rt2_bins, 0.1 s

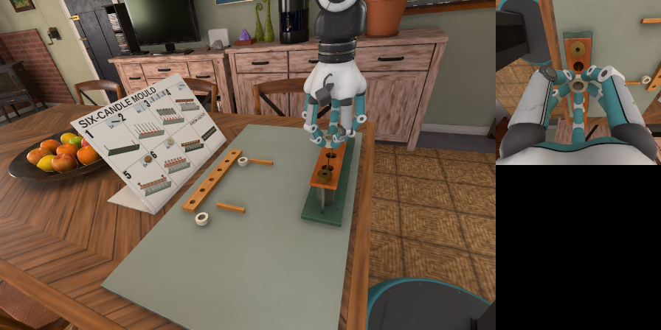R 412 79 203, 0 0 -100, 71 -71 0, 27, tips 0 -22 146, 20 -7 146, 13 17 146, -13 17 146, -20 -6 146. Base. Camera 275 525 455, 52 -64 -56, -82 -56 -12

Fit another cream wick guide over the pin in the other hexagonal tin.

0 128 128 128 128 128 128 236 128 128 128 128 128 128 128 128 128 128 128 128 128 128 128 128 128 128
